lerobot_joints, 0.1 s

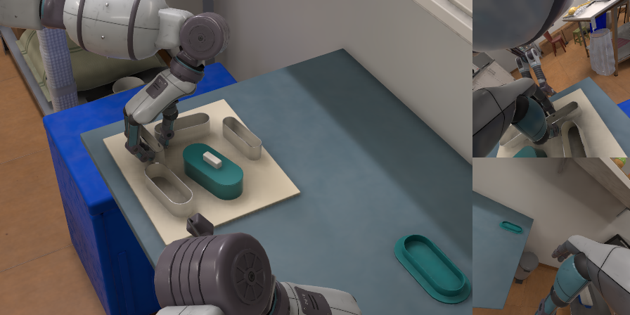R joints 113 54 -70 119 -120 87 -119, 718 -186 254, 0 0 -100, 100 0 0, 119, tips 21 -14 152, 30 130 154, 6 130 155. L joints 95 66 -72 91 108 -110 -128, 588 463 44, 0 0 -100, 92 40 0, 17, tips 22 -37 153, 30 -75 154, 6 -75 155. Torso joints 408. Base. Camera 544 -624 1025, 14 71 -69, 98 -19 0
{"right_j1.pos": 112.6, "right_j2.pos": 53.8, "right_j3.pos": -70.1, "right_j4.pos": 118.7, "right_j5.pos": -119.7, "right_j6.pos": 87.1, "right_j7.pos": -118.9, "right_grip.pos": 100, "right_thumb_x.pos": 21.3, "right_thumb_y.pos": -13.6, "right_thumb_z.pos": 151.9, "right_index_x.pos": 30.0, "right_index_y.pos": 129.6, "right_index_z.pos": 153.6, "right_middle_x.pos": 5.7, "right_middle_y.pos": 130.2, "right_middle_z.pos": 154.5, "left_j1.pos": 94.6, "left_j2.pos": 66.4, "left_j3.pos": -71.5, "left_j4.pos": 91.5, "left_j5.pos": 108.4, "left_j6.pos": -110.2, "left_j7.pos": -128.4, "left_grip.pos": 15, "left_thumb_x.pos": 21.9, "left_thumb_y.pos": -37.3, "left_thumb_z.pos": 152.7, "left_index_x.pos": 29.8, "left_index_y.pos": -75.1, "left_index_z.pos": 154.2, "left_middle_x.pos": 5.8, "left_middle_y.pos": -75.2, "left_middle_z.pos": 154.6, "t1.pos": 408.1, "forward.pos": 0.0, "left.pos": 0.0, "turn_left.pos": 0.0}

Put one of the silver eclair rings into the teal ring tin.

{"right_j1.pos": 112.6, "right_j2.pos": 53.8, "right_j3.pos": -70.1, "right_j4.pos": 118.8, "right_j5.pos": -119.7, "right_j6.pos": 87.1, "right_j7.pos": -118.9, "right_grip.pos": 100, "right_thumb_x.pos": 21.2, "right_thumb_y.pos": -13.5, "right_thumb_z.pos": 151.9, "right_index_x.pos": 30.0, "right_index_y.pos": 129.5, "right_index_z.pos": 153.6, "right_middle_x.pos": 5.7, "right_middle_y.pos": 130.2, "right_middle_z.pos": 154.5, "left_j1.pos": 95.4, "left_j2.pos": 66.6, "left_j3.pos": -70.6, "left_j4.pos": 91.9, "left_j5.pos": 109.6, "left_j6.pos": -111.2, "left_j7.pos": -126.6, "left_grip.pos": 2, "left_thumb_x.pos": 22.6, "left_thumb_y.pos": -48.5, "left_thumb_z.pos": 149.5, "left_index_x.pos": 29.7, "left_index_y.pos": -68.5, "left_index_z.pos": 151.9, "left_middle_x.pos": 6.0, "left_middle_y.pos": -70.7, "left_middle_z.pos": 152.9, "t1.pos": 408.1, "forward.pos": 0.0, "left.pos": 0.1, "turn_left.pos": 0.0}
